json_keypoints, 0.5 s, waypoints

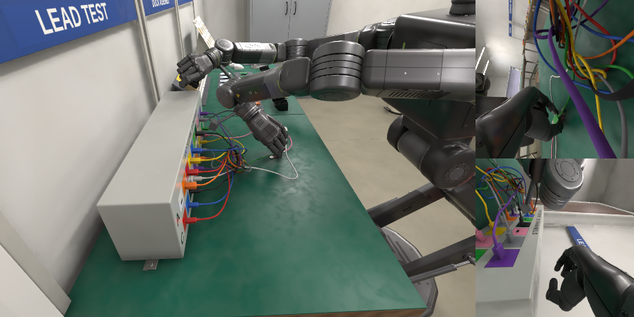R 731 -150 184, 83 31 -47, -13 92 37, 6, tips 17 32 106, 18 62 108, 6 43 74, -10 40 66, -21 39 59. L 436 -11 17, -49 -23 -84, 42 -91 0, 6, tips 15 -32 124, 15 -62 126, 6 -44 74, -10 -40 66, -22 -39 60. Base. Camera 572 622 431, -2 -83 -56, -100 4 -2
{"right": {"points": [631.4, -186.3, 239.8, 732.5, -161.6, 178.7, 729.2, -137.4, 188.5], "thumb": [17.2, 31.5, 106.4], "index": [17.8, 62.3, 107.8], "middle": [6.0, 43.3, 73.9], "ring": [-9.6, 40.2, 66.2], "little": [-21.4, 38.7, 59.3]}, "left": {"points": [495.1, 16.6, 117.9, 441.5, -22.8, 17.2, 430.5, 0.7, 17.2], "thumb": [15.3, -31.8, 124.4], "index": [15.5, -62.1, 125.7], "middle": [6.1, -43.5, 74.3], "ring": [-10.0, -40.3, 65.9], "little": [-21.6, -39.4, 59.6]}, "base": [0.0, 0.0, 0.000]}

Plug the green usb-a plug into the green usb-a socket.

{"right": {"points": [630.9, -186.9, 239.7, 732.1, -161.6, 179.0, 728.6, -137.7, 188.8], "thumb": [17.4, 30.9, 106.5], "index": [17.9, 62.5, 107.5], "middle": [5.7, 43.3, 73.5], "ring": [-9.6, 40.3, 66.3], "little": [-20.9, 38.8, 58.9]}, "left": {"points": [495.5, 15.8, 118.7, 440.6, -20.4, 17.8, 432.1, -2.3, 17.9], "thumb": [17.6, -57.1, 114.7], "index": [19.7, -36.8, 115.1], "middle": [6.1, -43.5, 71.3], "ring": [-10.0, -40.3, 62.9], "little": [-20.6, -39.4, 56.6]}}
